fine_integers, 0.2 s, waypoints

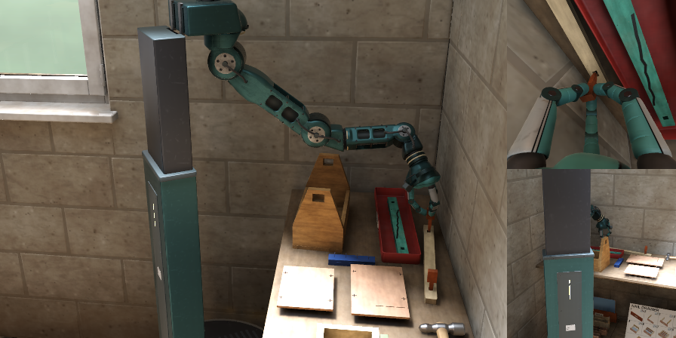R 595 -339 96, 20 -15 -97, 9 99 -13, 10, tips 0 -14 152, 10 6 152, -12 7 152. Base. Camera -508 -1660 921, 34 86 -38, 93 -38 -1
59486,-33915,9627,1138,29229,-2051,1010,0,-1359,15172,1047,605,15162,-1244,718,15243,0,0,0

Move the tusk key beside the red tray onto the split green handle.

59497,-33929,10214,1130,29236,-2054,0,0,-244,14578,-447,-92,14353,538,-271,14221,7,0,1
